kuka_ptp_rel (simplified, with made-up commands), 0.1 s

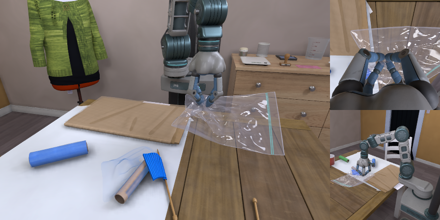R joints 4 -30 8 112 0 56 -18, 542 149 142, 6 3 -100, 71 70 6, 8, tips 0 -14 154, 13 0 154, 0 13 154, -15 0 152. Torso joints 512. Camera 1152 165 402, -87 -21 -44, -24 97 0

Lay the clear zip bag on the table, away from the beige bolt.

PTP_REL {A1 -2.36, A2 0.33, A3 2.42, A4 -3.25, A5 0.83, A6 0.36, A7 1.53}
GRIP(0.0)
